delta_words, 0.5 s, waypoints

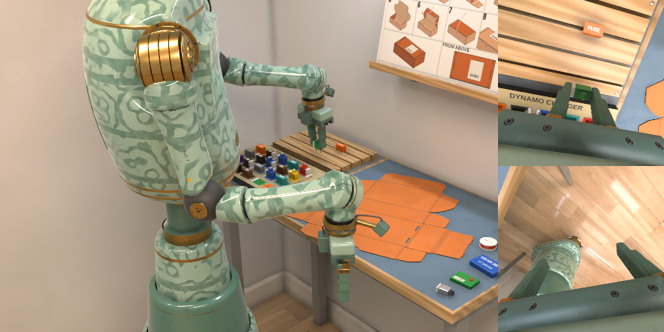R 137 869 1244, 0 100 0, -2 0 -100, 110. L 153 871 1970, 8 100 5, 59 0 -81, 31. Base. Camera 927, -3 43 90, 100 7 0

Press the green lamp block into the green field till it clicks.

R right 0 L left 165 up 14 near 116 tipaway 0 close 30 B500500500
